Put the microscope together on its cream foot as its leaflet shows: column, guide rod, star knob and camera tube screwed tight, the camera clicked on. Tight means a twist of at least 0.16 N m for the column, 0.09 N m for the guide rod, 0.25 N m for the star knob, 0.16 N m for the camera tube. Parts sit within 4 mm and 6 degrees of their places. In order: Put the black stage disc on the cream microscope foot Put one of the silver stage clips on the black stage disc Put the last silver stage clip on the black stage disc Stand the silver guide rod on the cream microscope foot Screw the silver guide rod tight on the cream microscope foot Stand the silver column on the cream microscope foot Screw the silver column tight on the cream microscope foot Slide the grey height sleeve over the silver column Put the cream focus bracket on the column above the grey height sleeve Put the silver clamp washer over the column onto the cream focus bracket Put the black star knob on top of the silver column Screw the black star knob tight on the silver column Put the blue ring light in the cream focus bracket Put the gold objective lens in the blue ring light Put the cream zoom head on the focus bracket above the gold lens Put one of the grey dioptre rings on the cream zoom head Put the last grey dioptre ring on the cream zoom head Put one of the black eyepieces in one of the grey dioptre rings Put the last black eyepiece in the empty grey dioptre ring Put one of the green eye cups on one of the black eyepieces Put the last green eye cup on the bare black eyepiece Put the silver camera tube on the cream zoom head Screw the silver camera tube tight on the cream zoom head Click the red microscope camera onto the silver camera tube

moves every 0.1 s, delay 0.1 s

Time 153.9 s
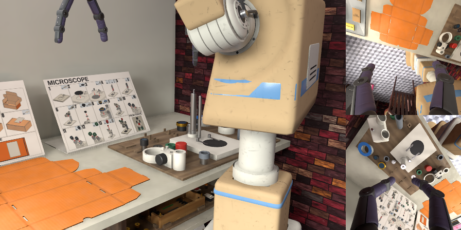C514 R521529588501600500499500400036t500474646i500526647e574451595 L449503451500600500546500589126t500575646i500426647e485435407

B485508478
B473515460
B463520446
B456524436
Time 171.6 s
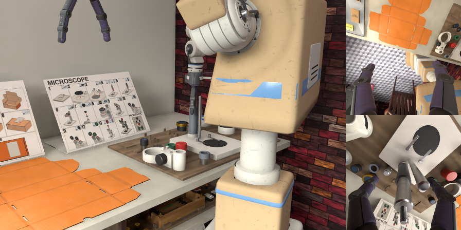C514 R521575588498600500486500401111t500436646i500563647e565479607 L450503453500600500547500588126t500575646i500426647e486435408

R501468499
R501463499
R501461499
R500462498500499500500
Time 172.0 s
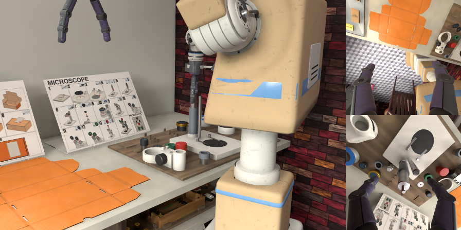C514 R521562589498600500486500401111t500436646i500563647e568473606 L450503452500600500547500588126t500575646i500426647e486435408

R500467497500496499500
R499474494500492499500e499483492
R498487490500486499500
R497498486501479500500
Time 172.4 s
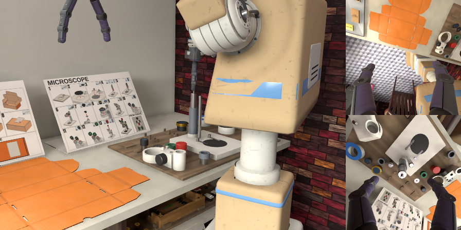C514 R520550587498600500494500400111t500436646i500563647e570466604 L450503453500600500547500588126t500575646i500426647e486435408

R496506483501472500500
R495509480500468500500
R495510477500465499500
R495510477500464500500
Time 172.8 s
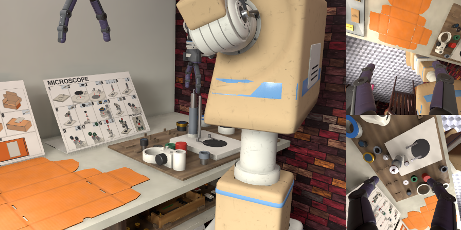C514 R518553580499600500534501406111t500436646i500563647e566465602 L450503453500600500547500588126t500575646i500426647e486435408

R495510477501463500500e481498491
R495510477500463500500
R495509478500464500500
R495510478500464500500
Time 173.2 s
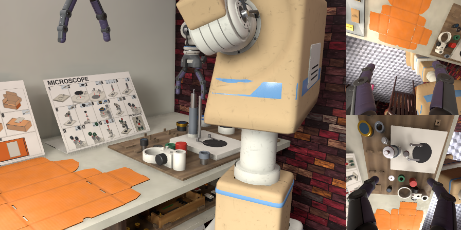C514 R516558571499600500576501436111t500436646i500563647e558465599 L450503452500600500547500588126t500575646i500426647e486435408

R495510477500464500500
R495510477500464500500
R495509478500464501500
R496509478500464501500e481501485
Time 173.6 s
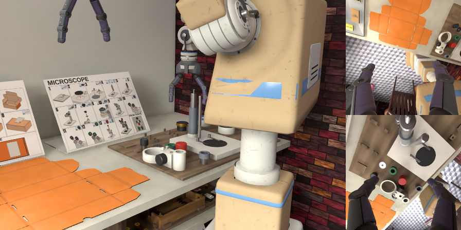C514 R513563562500600500598500482111t500436646i500563647e550467594 L450503452500600500547500588126t500575646i500426647e486435408

R495510478501464500500
R495510478501465500500
R495510477500463500500
R495510478500463500500
